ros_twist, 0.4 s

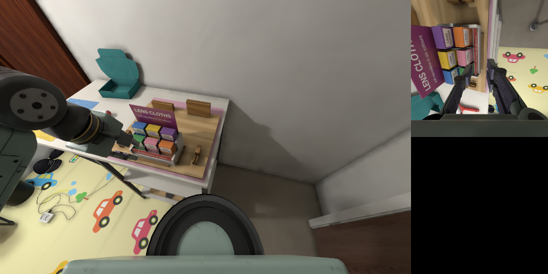R 460 219 166, 32 -8 -94, -91 25 -33, 30. Base. Camera 232 -1 501, 63 0 -78, 0 -100 0

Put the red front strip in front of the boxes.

twist: {linear: {x: -0.044, y: 0.009, z: 0.046}, angular: {x: -0.03, y: -0.08, z: 0.00}}
gripper: {position: 0.050}
cmd_vel: {linear: {x: 0.000, y: 0.000}, angular: {z: 0.000}}
